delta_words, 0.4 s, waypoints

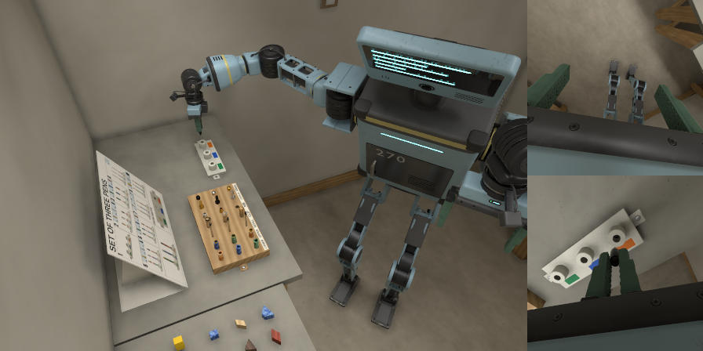R -280 874 1226, 0 100 0, -1 0 100, 12. L 395 575 445, 0 100 0, -85 0 53, 110. Base. Camera 988, -1 68 73, 100 2 0

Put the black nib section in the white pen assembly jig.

R left 1 down 6 away 3 tipaway 0 close 11 L right 0 B500500500
